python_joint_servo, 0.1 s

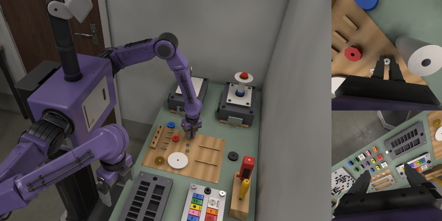R joints 159 79 48 123 64 134 -170, 369 -330 373, 0 0 -100, 29 96 0, 94. L joints 119 6 0 99 -1 -23 -45, 477 274 12, 0 0 -100, 79 61 0, 18. Torso joints 780. Base. Camera 628 -732 1092, -21 72 -66, 96 29 1
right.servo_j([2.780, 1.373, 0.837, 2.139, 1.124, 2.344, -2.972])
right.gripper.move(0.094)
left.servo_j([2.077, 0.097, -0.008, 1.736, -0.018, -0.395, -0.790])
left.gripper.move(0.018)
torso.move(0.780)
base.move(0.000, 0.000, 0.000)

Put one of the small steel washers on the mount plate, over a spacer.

left.servo_j([2.098, 0.096, -0.010, 1.750, -0.012, -0.401, -0.782])
left.gripper.move(0.000)
